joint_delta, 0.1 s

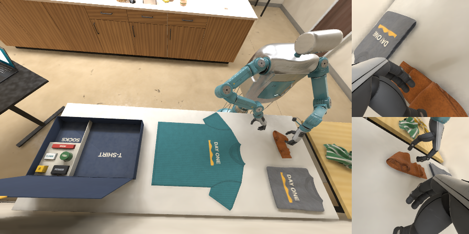R joints 70 63 -96 133 38 -46 38, 356 -160 97, 0 0 -100, 68 73 0, 49, tips 15 15 124, 21 79 125, 4 78 125. L joints 54 22 -62 96 39 -85 41, 477 68 84, -26 8 -96, -91 32 27, 46, tips 15 -16 124, 21 -77 125, 4 -77 125. Torso joints 343. Base. Camera 755 -926 1049, -48 11 -87, 11 99 6

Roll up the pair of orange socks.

R500500500500500499500500t500500500i500501500m500500500 L464546498583454544515501t500500500i500500500m500500500 B500500500
